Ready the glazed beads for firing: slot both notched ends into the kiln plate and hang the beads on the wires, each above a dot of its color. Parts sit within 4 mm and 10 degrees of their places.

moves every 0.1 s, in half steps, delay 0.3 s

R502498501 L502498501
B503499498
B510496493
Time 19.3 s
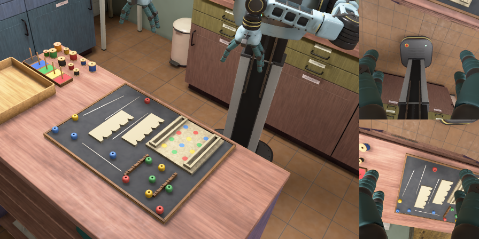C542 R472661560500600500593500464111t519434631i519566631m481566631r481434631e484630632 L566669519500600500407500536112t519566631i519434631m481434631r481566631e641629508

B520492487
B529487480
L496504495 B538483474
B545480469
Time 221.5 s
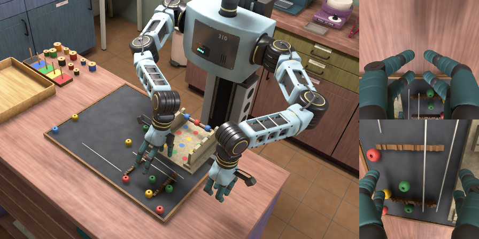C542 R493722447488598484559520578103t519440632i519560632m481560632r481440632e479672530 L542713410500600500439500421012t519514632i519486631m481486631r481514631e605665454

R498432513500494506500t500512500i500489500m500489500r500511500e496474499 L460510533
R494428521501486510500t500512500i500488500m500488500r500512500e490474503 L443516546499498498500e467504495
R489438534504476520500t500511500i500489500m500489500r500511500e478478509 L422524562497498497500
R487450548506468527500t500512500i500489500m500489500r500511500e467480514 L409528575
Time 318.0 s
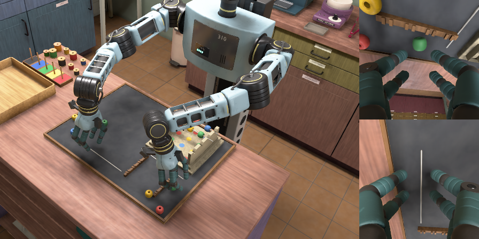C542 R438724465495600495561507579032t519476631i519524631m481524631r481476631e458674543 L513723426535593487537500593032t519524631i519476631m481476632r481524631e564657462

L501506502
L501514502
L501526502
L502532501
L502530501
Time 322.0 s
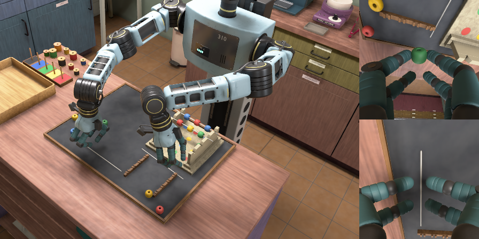C542 R438726465496600495561507579013t519486609i519516609m481516609r481484609e458675543 L509705437535593486537500593019t519517631i519482631m481487630r481514630e564646464

R501504504t500500501i500499500m500499500r500501500 L455500630
R503504503t500499501i500500501m500500501r500500501 L455500630t500495499r500498500
R503504503t500499501 L456500628i500508498
L458504625t500496499i500507498m500499500r500501500
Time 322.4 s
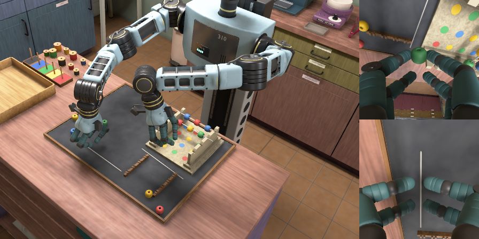C542 R438727465496600495561507579008t519488608i519513608m481512608r481487608e458675543 L503703454535593486537500593018t519516631i519482631m481489629r481513629e560645467

R502502501 L462512613i500506498m500498500r500502500
R502504501 L468526597t500497499i500505499m500497501r500503501
R502504501 L478544573t500498499i500504499m500497501r500504501
R503504503 L484560553m500497501
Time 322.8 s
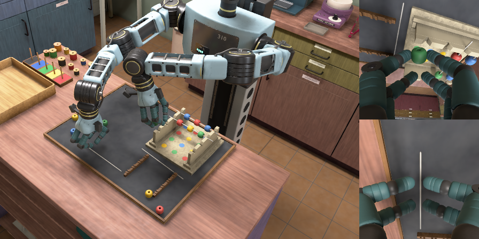C542 R438728465495600495561507579009t519487609i519513609m481512609r481487609e459675543 L494703478535592486537500593018t519517631i519482631m481490629r481511629e549646476

R503504503 L492572536t500498500i500504499e478532517
R503504503 L493578527t500496499i500507498m500501500r500499500
R502504501 L495576520t500493498i500511496m500506498r500494498
R502504501 L498570515t500494498i500510497m500505498r500495499
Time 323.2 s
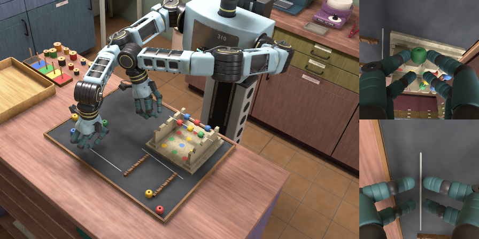C542 R438729465496600495561507579009t519487609i519513609m481512609r481487609e459676543 L489711490535592486537500593019t519517631i519482631m481487630r481515630e544650481

R502508501 L499558511t500495498i500508497m500502499r500498499
R505512503 L502544506t500496499i500506498m500498501r500502501
R505520503 L502528501t500497499i500505498m500497501r500503501
R503528503 L502516499t500498500i500504499m500496502r500504502
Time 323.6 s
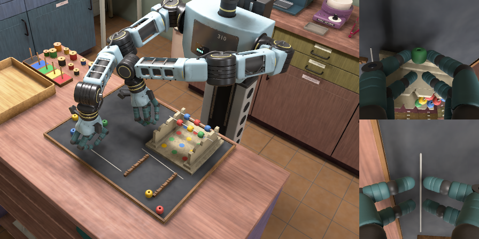C542 R438730465496600495561507579009t519487609i519513609m481512609r481487609e459676543 L488722493536592486537500593018t519517631i519483631m481491629r481511629e541655482

R503530503
R503526503 L502502501i500503499m500497501r500503501
R503518503 Lt500498499
R502512501
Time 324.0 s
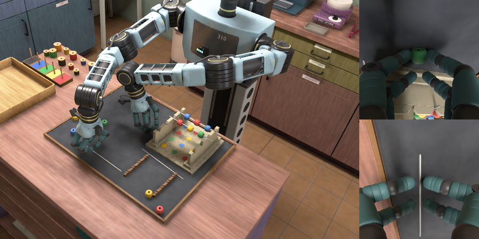C542 R438734465496600495562507579009t519487609i519513609m481512609r481487609e460678542 L488729493535593486537500593019t519517631i519482631m481488630r481514630e541658483

Lm500499500r500501500
hold
R502502501 Lt500497499i500506498m500502499r500498499
Rm500501501 Lt500495499i500508498m500505499r500496499
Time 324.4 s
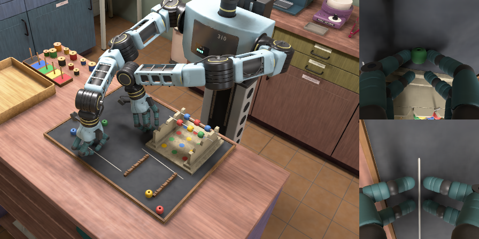C542 R438737465496600495561507579008t519487609i519512608m481512608r481487609e460679542 L488729494535593486537500593019t519517631i519482631m481486631r481516631e541658483

Ri500500501 Lt500494498i500509497m500506498r500494498
Li500509497
Ri500500502m500501502 Lt500496499i500507498m500501500r500499500
Lt500497499i500506498m500498500r500502500
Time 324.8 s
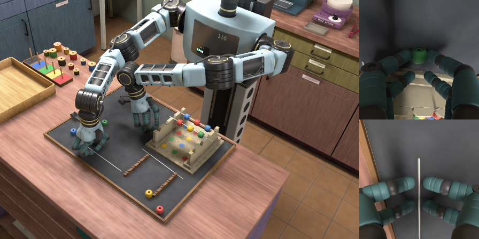C542 R438737465496600495561507579008t519487609i519512608m481512608r481487609e460679542 L488729494535593486537500593018t519517631i519482631m481487630r481515630e541658483

L504500499i500505499m500497501r500503501
Ri500501502 Lt500498499i500504499m500496501r500504501
Lt500498500
Rm500502502 Li500504499
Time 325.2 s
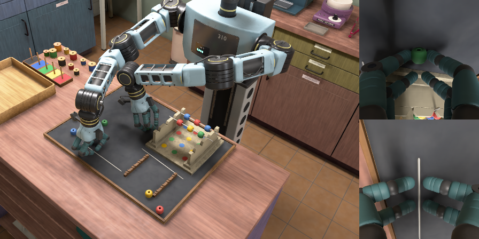C542 R438737465495600495561507579008t519487609i519512609m481512609r481487609e460679542 L488729494535593486537500593018t519517631i519482631m481490629r481512629e541658483

Lt500496499i500507498m500502500r500498500
hold
Li500505499m500501500r500499500
R502504501t500505500i500495501m500496501r500505500 Lt500498499i500502499m500499500r500501500
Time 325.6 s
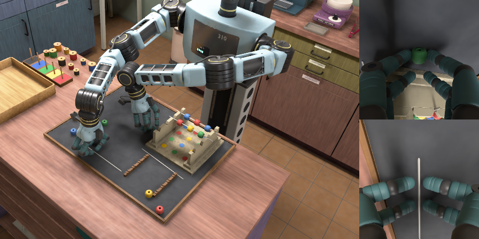C542 R438737465495600495561507579008t519487609i519512609m481512609r481487609e460679542 L488729494535593486537500593018t519517631i519483631m481488630r481514630e541658482

R502508501i500495500m500495500 Lt500501500i500499500
R502508501500498500500t500505500i500495500r500505500 Lt500503500i500498500m500496500r500504500
Rt500505500i500495500m500495500r500505500 Lt500505500i500496500m500495500r500505500
Rm500496501r500504500 Lt500510500i500490500m500487501r500511501
Rt500501499i500498499m500499499r500502499 Lt500520500i500480500m500476501r500522501
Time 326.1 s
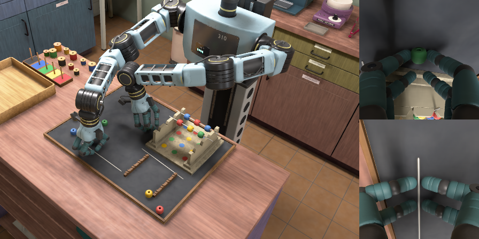C542 R438737465495600495561507579001t519492609i519509609m481509608r481491609e460679542 L488729494535593486537500593020t519518631i519481631m481488630r481514630e541658482

Rt500501498i500498498m500498498r500503498 L502494499t500526500i500474500m500470501r500528501
L502488499i500480499m500476500r500523500
R503500503 L502476499i500488499
R503492503500502500500t500501500 L504464499498498501500
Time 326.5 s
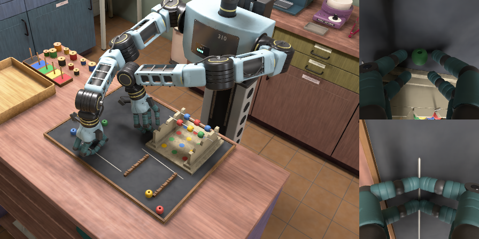C542 R438737465495600495561507579000t519494608i519506608m481506608r481494608e460679542 L488729493535593486537500593049t519533632i519468632m481471631r481529631e541658482

R503484503 L505446494499496502500
R503478503 L509428489499492502500
R503478503i500497499m500498499 L513416481499488504500
Rt500502499i500497498m500497498r500503498 L519408473500484506500
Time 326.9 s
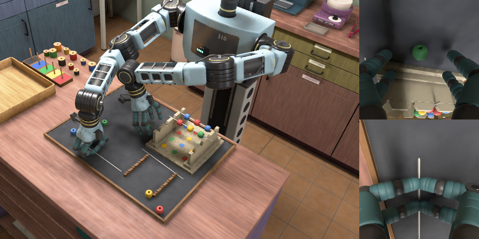C542 R438737465496600495561507579000t519495608i519506607m481506607r481495608e460679542 L488725493535593486536500593079t519548631i519453631m481453631r481547631e542655482

L526414461498478509500
L534426446496470509500
L545448426497462511500
L556468406496454516500e581474441
